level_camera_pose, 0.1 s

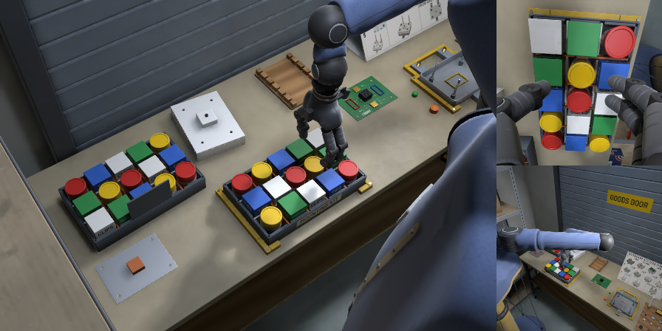R 179 1121 929, -1 100 -1, 59 0 -81, 78, tips 0 -51 177, 15 49 179, -15 49 178. Base. Camera 1268, 0 79 61, 100 0 0
R545780482499600499559500419078t500500500i500500500m500500500 B500500500

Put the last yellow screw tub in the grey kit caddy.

R545770482499600499559500419100t500489500i500511500m500511500
